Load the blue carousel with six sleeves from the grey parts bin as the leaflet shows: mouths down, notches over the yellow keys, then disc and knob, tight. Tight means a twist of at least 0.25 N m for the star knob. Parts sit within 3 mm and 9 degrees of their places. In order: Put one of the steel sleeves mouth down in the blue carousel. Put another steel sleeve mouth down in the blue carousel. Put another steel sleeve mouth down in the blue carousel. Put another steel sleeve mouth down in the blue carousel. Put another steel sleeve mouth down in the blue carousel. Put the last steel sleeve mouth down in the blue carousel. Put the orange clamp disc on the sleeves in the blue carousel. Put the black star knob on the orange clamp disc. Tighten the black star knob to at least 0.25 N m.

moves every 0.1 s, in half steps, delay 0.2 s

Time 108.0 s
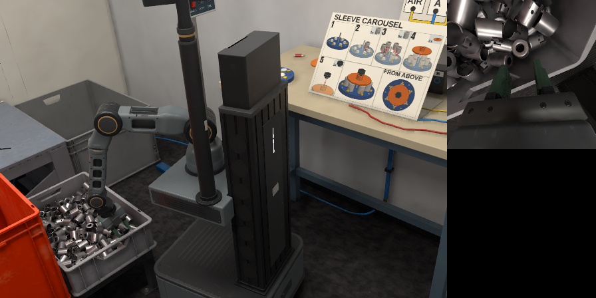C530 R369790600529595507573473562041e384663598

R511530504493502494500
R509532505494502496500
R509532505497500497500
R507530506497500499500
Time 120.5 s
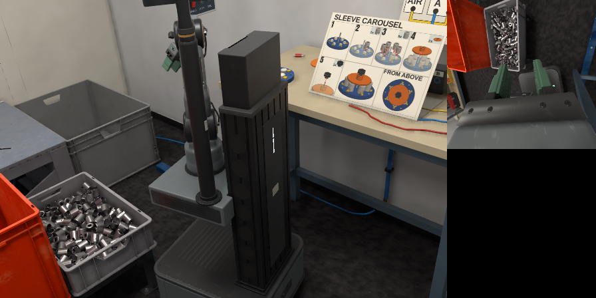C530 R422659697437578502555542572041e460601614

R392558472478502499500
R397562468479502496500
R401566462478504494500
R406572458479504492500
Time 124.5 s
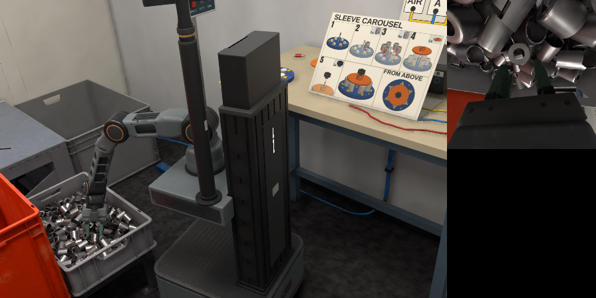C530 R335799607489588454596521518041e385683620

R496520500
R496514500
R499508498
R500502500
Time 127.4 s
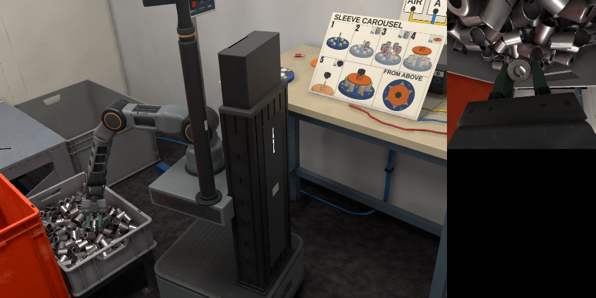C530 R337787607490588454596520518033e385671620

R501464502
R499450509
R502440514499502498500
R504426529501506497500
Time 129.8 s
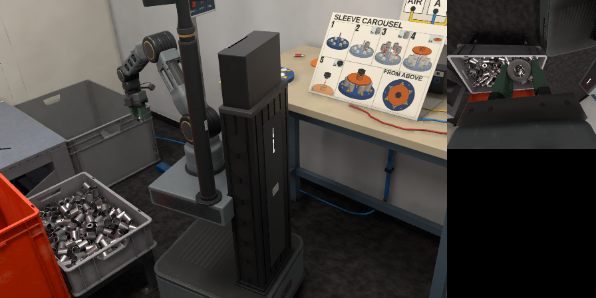C530 R390705690510599489585485449033e432616638

R609440545513532484500
R610440538513532484500
R613440530513532484500
R616440522513532484500
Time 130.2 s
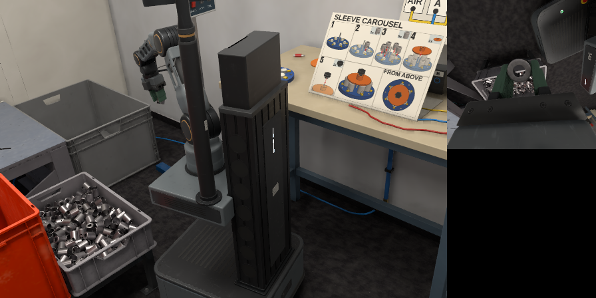C530 R413692701519598495568483429033e442611635

R616442516513534484500
R617442509513536484500
R620442501514536481500
R620444490514536481500
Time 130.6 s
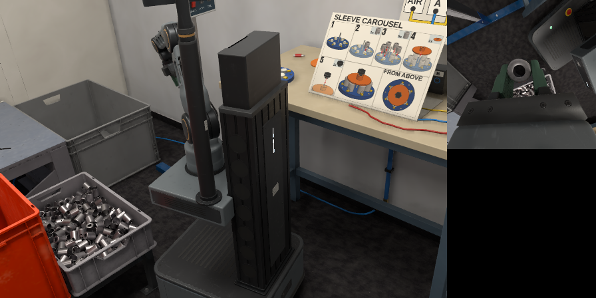C530 R438678706529596498546484413033e451607630

R617448483512536482500
R613450475512538482500
R611454470511538480500
R602466465511536480500
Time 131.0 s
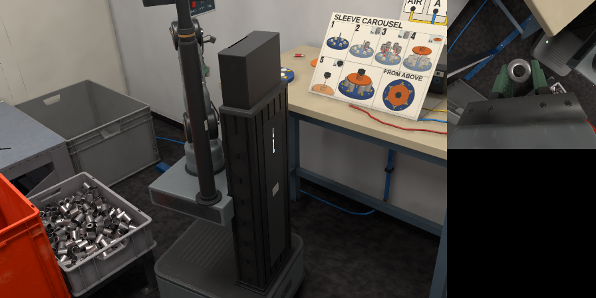C530 R461668704539592497522488403033e458604623

R590482466510532483500
R564506472507524486500
R542528482506516489500
R522536491504508494500
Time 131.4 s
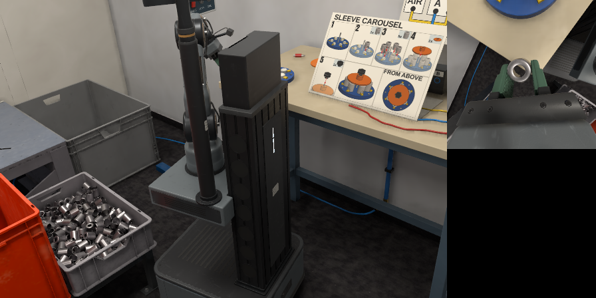C530 R487659696551586492490497401033e461602616

R507532497
R500518500
R498506501
hold
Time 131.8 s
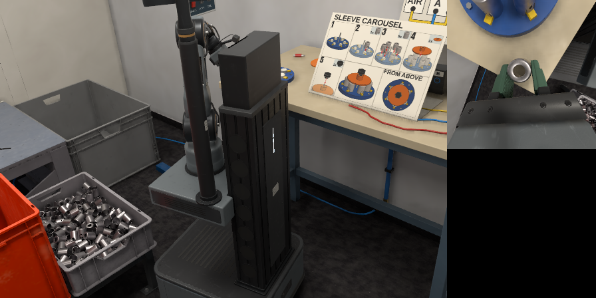C530 R493666693555583490482500402033e462602616

hold
R500506500
R500512500
R500514500501500502500
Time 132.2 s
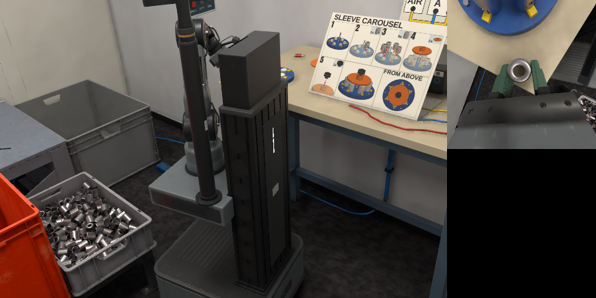C530 R493667693555583490483500402033e462602617

R500512500
R500510500
R500508500
R500504500
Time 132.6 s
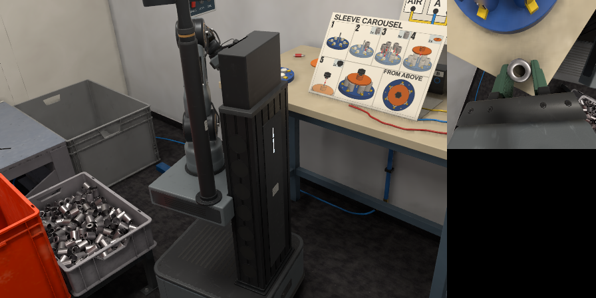C530 R493670693554584491483500402033e462602617

R500504500499500503500
hold
hold
R500504500500500500517
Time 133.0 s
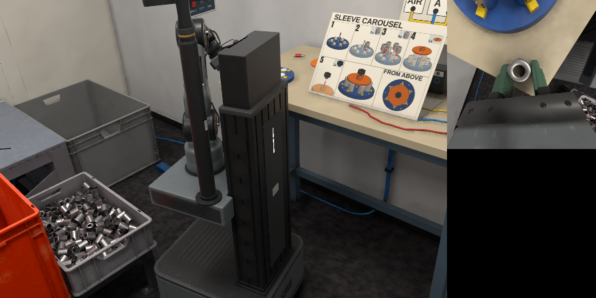C530 R493670693553584491483500402033e462602617

hold
hold
hold
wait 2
R500498500501500502500
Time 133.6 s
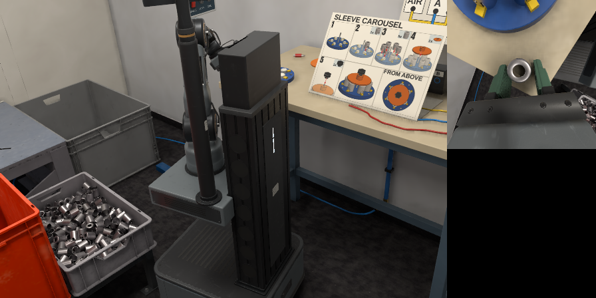C530 R493671693553584491483500402045e462602618

R500496500503496512500
R498492501503492523500
R497488499502488536500
R499486498503484547500
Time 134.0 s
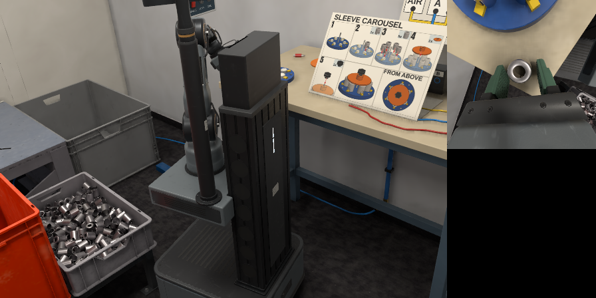C530 R493670693548587493485500401050e462602617

R502490499503482549500
R501496502505484546500
R500500500501486537500
R502500499500490526500
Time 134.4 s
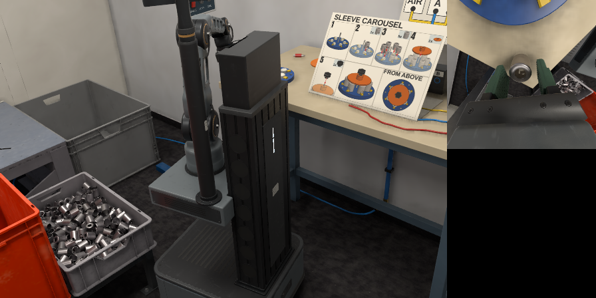C530 R493668693517599499497500400050e464601613

R500502500499496513500
hold
R500500500500500500500
hold
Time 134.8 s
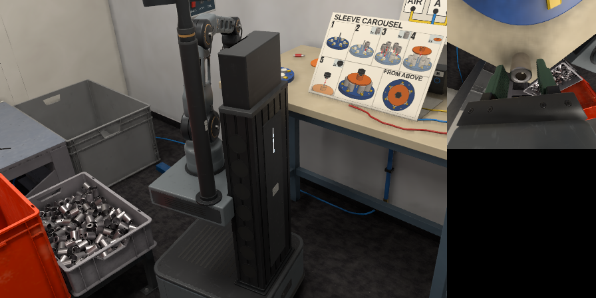C530 R493668693500600500503500400050e465602614

R500500500500500500460
R500500500500500500460
R500500500500500500460
hold
R500500500500500500460
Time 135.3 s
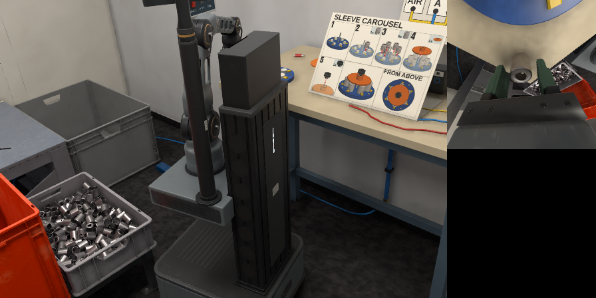C530 R493668693500600500503500400050e465602615

R500500500500500500462
hold
hold
R500498500
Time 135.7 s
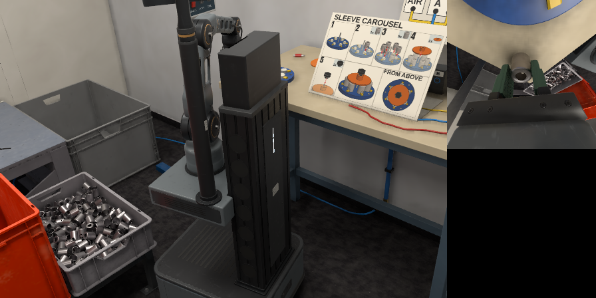C530 R493668693500600500503500400033e465602614

R500484500
R501468502
R505454502502496499500
R511444504502488499500
R523442508505476496500
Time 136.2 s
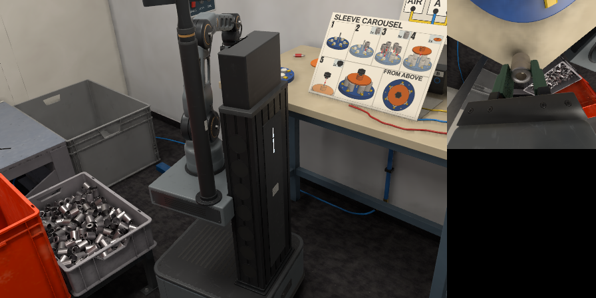C530 R493663693500600500504500400033e465602614

R539446514508462494500
R551452517510454493500
R557460517509448492500
R563464514508444488500
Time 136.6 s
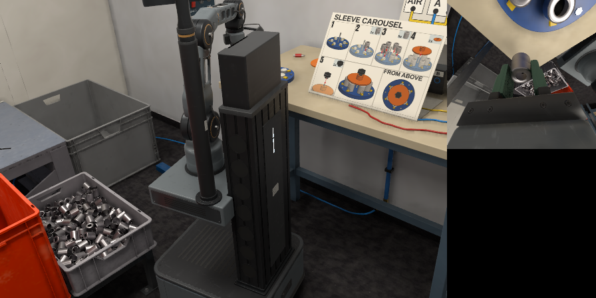C530 R500650695502600506526505404033e466602614

R564468512507444486500
R564472507506444484500
R562474502504444483500
R559476494500444485500
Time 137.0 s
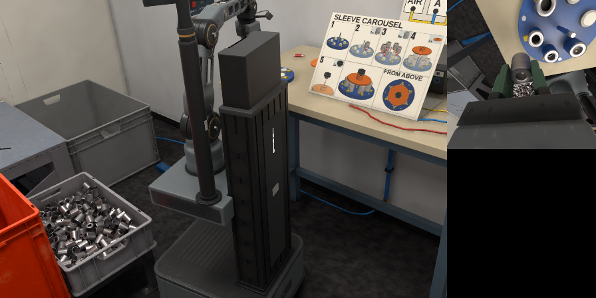C530 R513643698507599513564506423033e469602617

R554480490498444486500
R548486486496444485500
R544488481492444486500
R538492477489442490500
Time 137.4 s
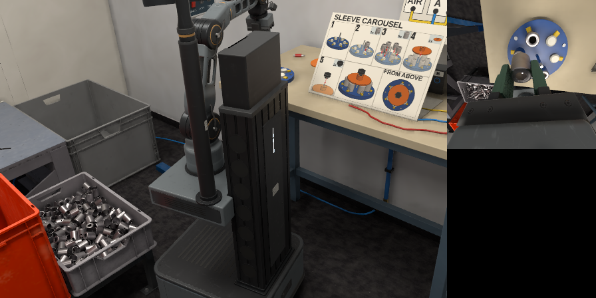C530 R526638696512598517591497458033e473603619

R534498472488444492500
R528502468487444495500
R525506467486444497500
R521512467485444500500
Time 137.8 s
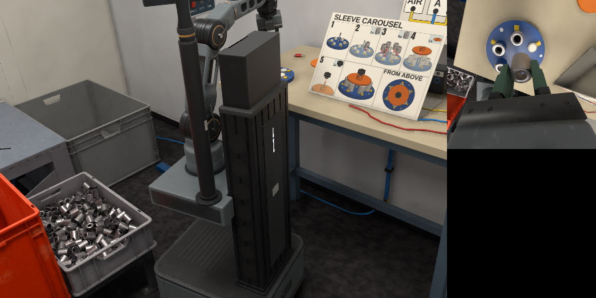C530 R535637691512598514599488501033e476604620

R517518464486444502500
R515526463486448504500
R514532466487452506500
R512542471487458506500
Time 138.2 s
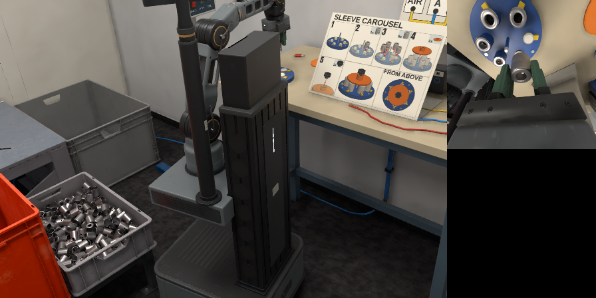C530 R539640683506600508589491544033e478604619

R509550476490468507500
R504552485495480504500
R501548493498492501500
R499540498
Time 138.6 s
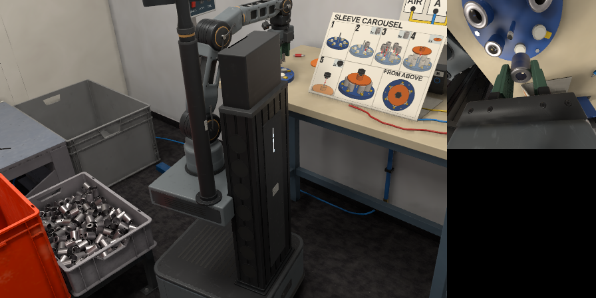C530 R541650677500600500574500568033e479605619

R500532500500500500500
R500516500
hold
hold
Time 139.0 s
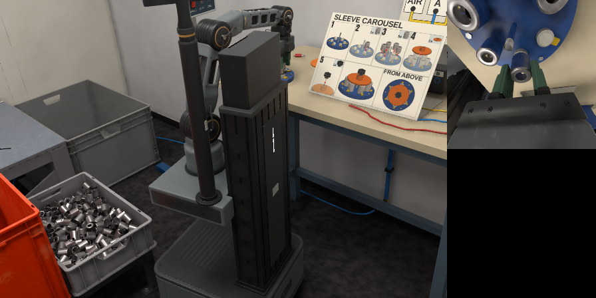C530 R541658676500600500572500569033e480605619

R500504500500502500500
R499510498500504500500
R499514498500504500500
R501514497
R500516500
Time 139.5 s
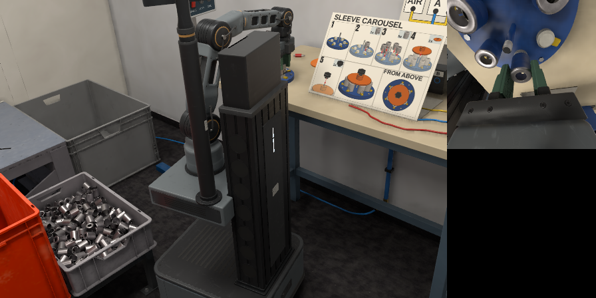C530 R541660676500600500573500568033e480605619

R500514500
R500510500
R500508500
hold
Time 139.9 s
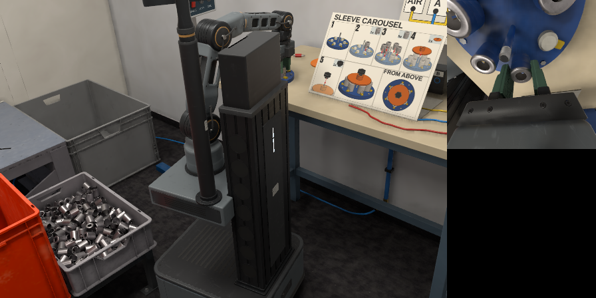C530 R541663676500600500574500567033e480605619

R500504500
hold
hold
R500504500500500500510
R500504500500500500508
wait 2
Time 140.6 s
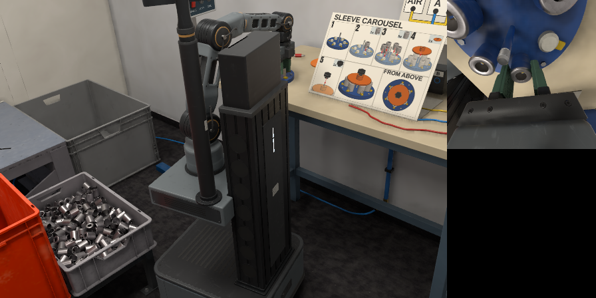C530 R542664676500600500574500567033e480605619

R498490501
R500474500
R498460501
R496450502
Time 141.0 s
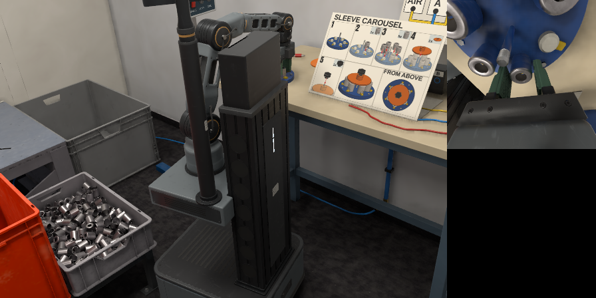C530 R542664676500600500574500567041e480605619

R485450511499496498500
R464456528496488495500
R442470542494482492500
R423486553495478489500
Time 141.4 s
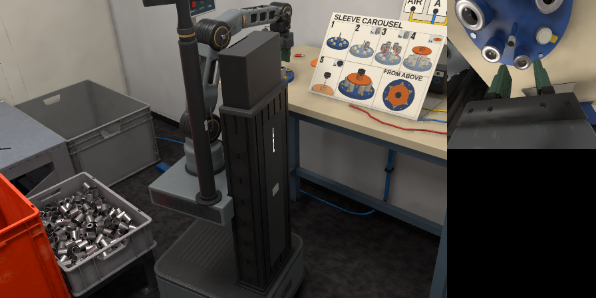C530 R540653677501600500573499568041e479604618

R407500557494472487500
R396514558492468486500
R390522554494468485500
R388526548496466485500
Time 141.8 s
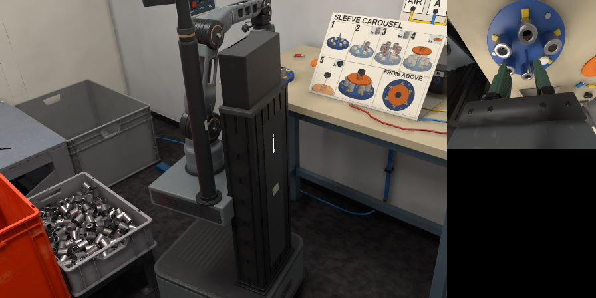C530 R524650688510599496560497580041e473603620

R387532542496466485500
R387536536496464485500
R386540529498464486500
R385542526498464486500
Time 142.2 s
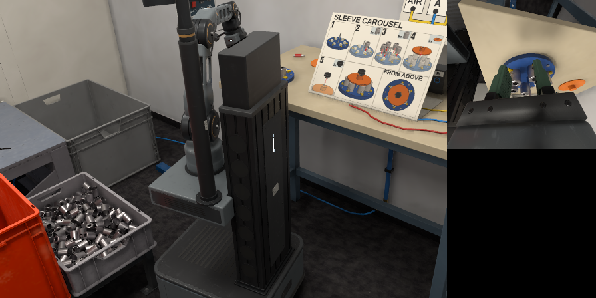C530 R499656699523597495537496593041e466603620

R383544522500462485500
R383546517500460485500
R386546512500462485500
R387548510503462486500
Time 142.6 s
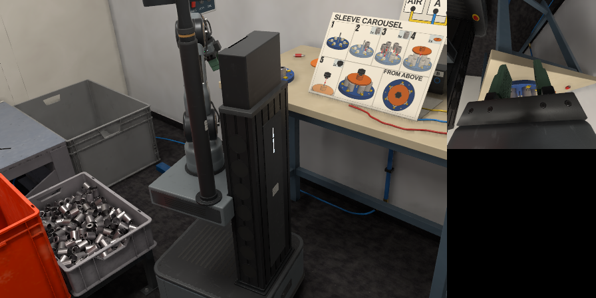C530 R473665706536593502508494599041e460603621

R385550506503462488500
R386550503503462488500
R383552502505462487500
R384552498506462489500
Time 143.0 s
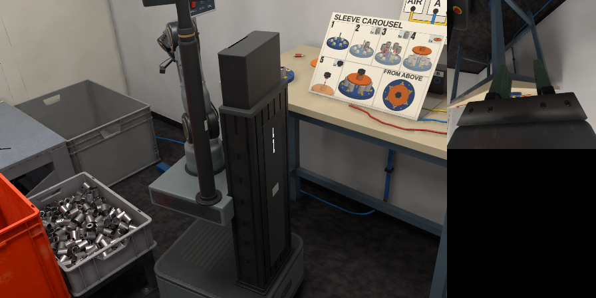C530 R451674708544589513482494598041e453604625

R385554495507462491500
R386556492508462492500
R386558488507464495500
R387558485507466495500
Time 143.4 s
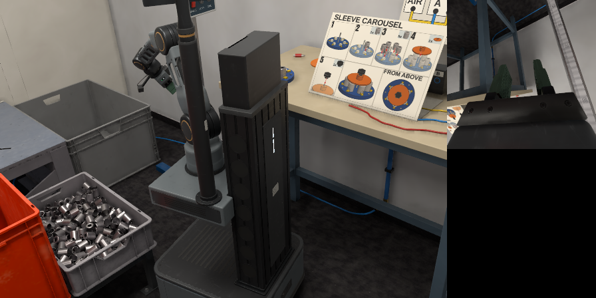C530 R422687708546583532450494587041e442608629

R390558482507466495500
R391562475506466498500
R392564470506466499500
R394564465504466500500
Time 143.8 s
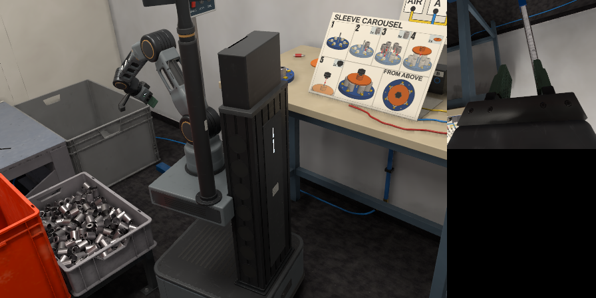C530 R396699705539579548429493570041e429614632

R398564459503466501500
R400568454503468503500
R404570450503468503500
R408570444501468502500
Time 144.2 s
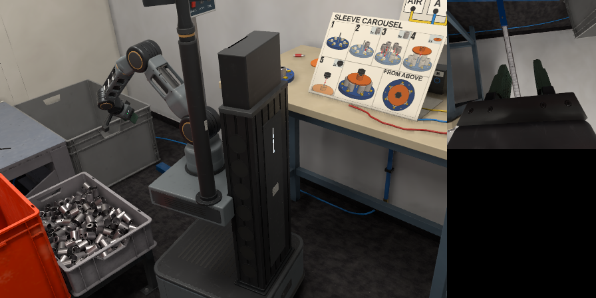C530 R372713697526576559413492548041e415623631

R412572438501468502500
R417572433500468504500
R421574427498468505500
R428574424497470503500
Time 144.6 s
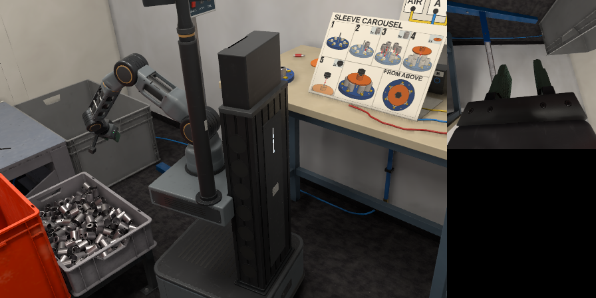C530 R351729684510575565404490526041e403633627

R435574419497470503500
R442574416497470503500
R447576412494470502500
R453580407492470501500
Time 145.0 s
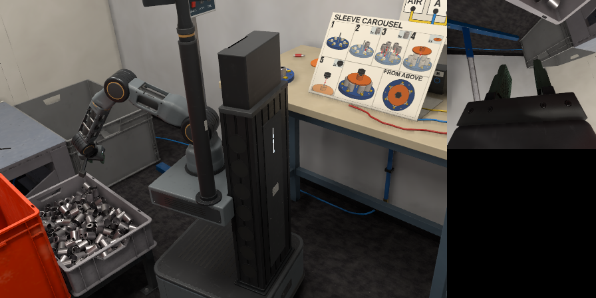C530 R334745666492576564401488502041e393644620

R461578408492472501500
R467578408494472501500
R474576413494474501500
R480574424492478501500
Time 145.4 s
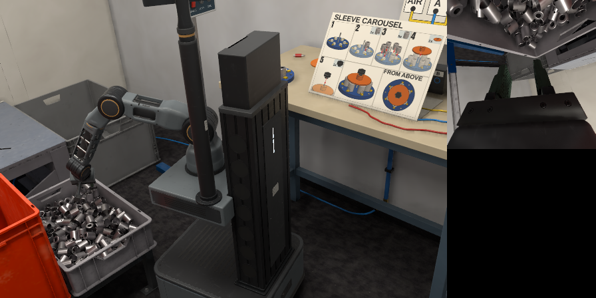C530 R323762646478579557403487480041e386656611

R485568441494484501500
R489562455496488500500
R493554473497492499500
R494544487
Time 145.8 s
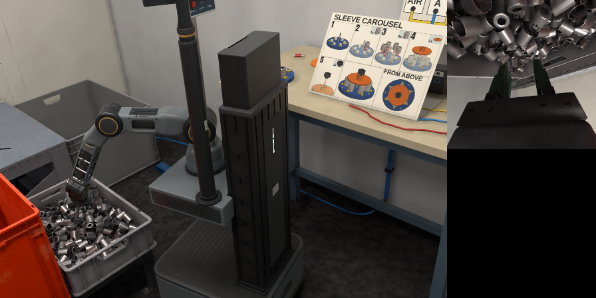C530 R318778628469581549407485465041e383669603

R496530495
R497512499
hold
hold
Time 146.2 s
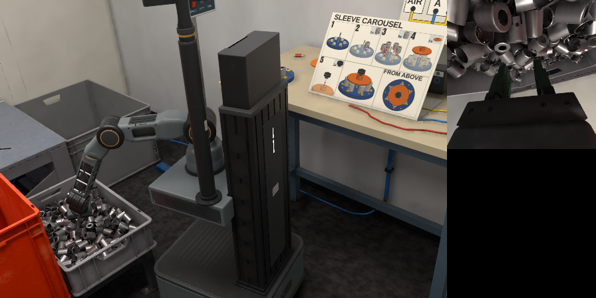C530 R317788624467582548409486462041e382679601

hold
hold
hold
R501500502
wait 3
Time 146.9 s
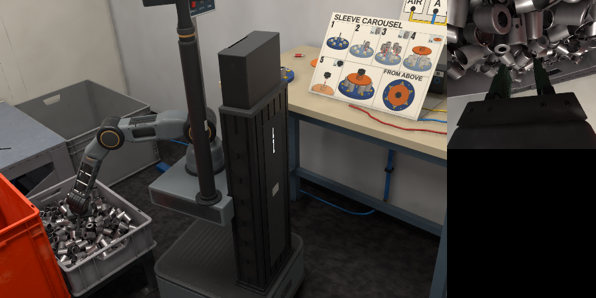C530 R317788624467582547409485462041e382679601

R498512501
R497524499501502502500
R497532499503504501500
R497532497502504499500
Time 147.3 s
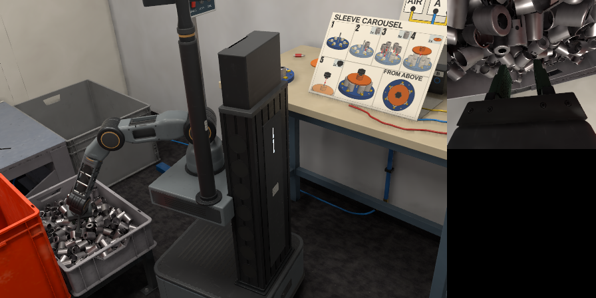C530 R317790624467582548409485462041e382680601

R497534499500504500500
R496532500
R495530498
R497528497
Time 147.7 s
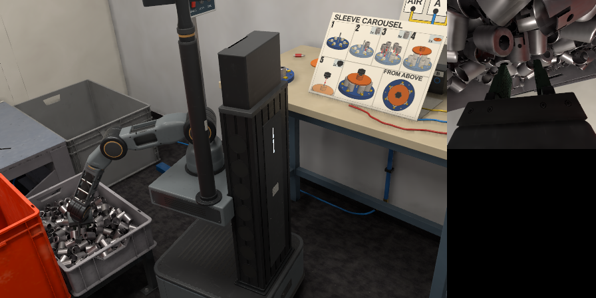C530 R316798624469581549407486465041e383689600

R497522499
R497516499
hold
R500504500
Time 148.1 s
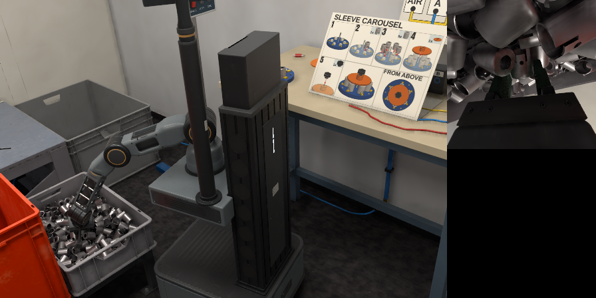C530 R315803624469581549407485465041e384697600

hold
hold
R500502500500500500460
hold
hold
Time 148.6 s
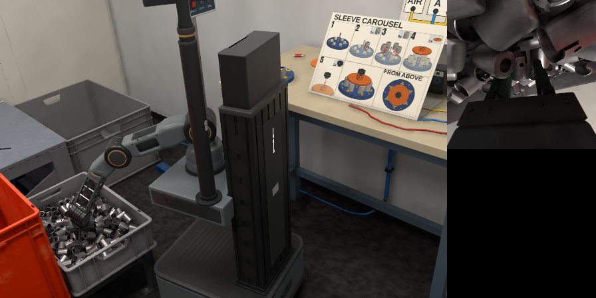C530 R315804624469581549407486465041e385698600

hold
hold
hold
R500498500
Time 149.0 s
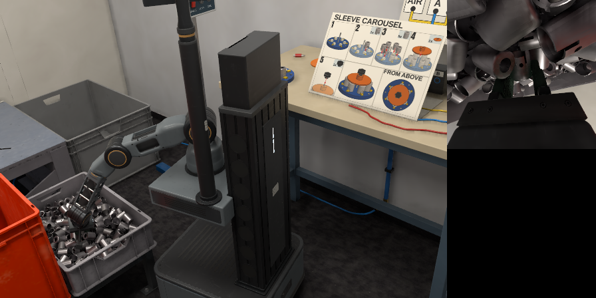C530 R315804624469581550407486465033e385698600

R501490502
R501480502
R503472503
R505466502
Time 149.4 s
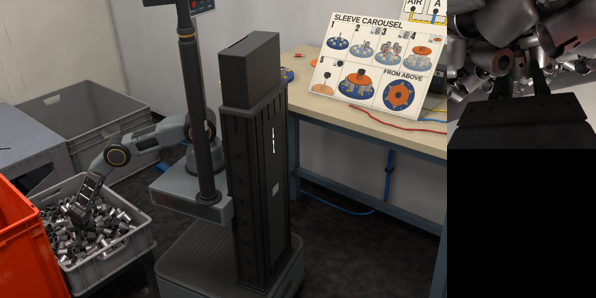C530 R315802624469581549407486465033e384697600

R505460502
R505458502
R505460502
R505464502
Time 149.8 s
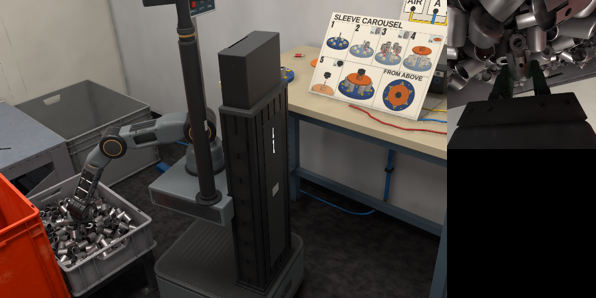C530 R316794624469581549408485465033e383687600

R505468502
R503478501
R501490502
hold
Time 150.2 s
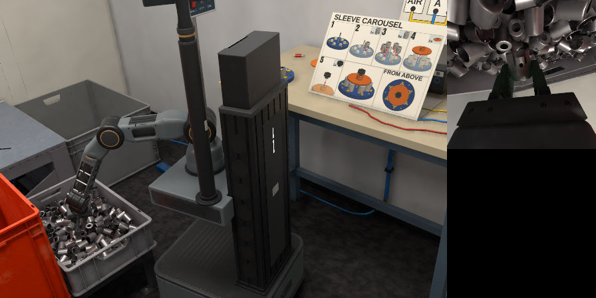C530 R317787624469581549408486465033e382678601

hold
hold
R500484500
R501464502500502500500
R503448512503504501500
